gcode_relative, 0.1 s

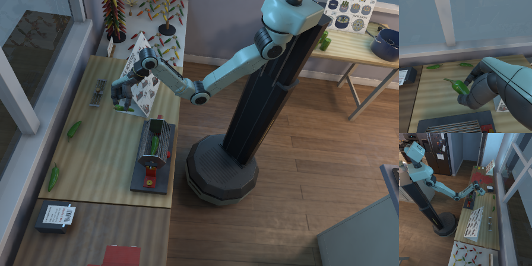R 690 -252 318, 34 42 -84, 36 -89 -30, 15, tips 20 33 148, 20 79 150, 8 55 75, -13 52 67. Base. Camera 1080 515 1352, -46 -35 -81, -75 64 15

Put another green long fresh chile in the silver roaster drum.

G91 G1 X-6.3 Y13.8 Z1.5 A-0.5 B-1.4 C2.0 S0.0
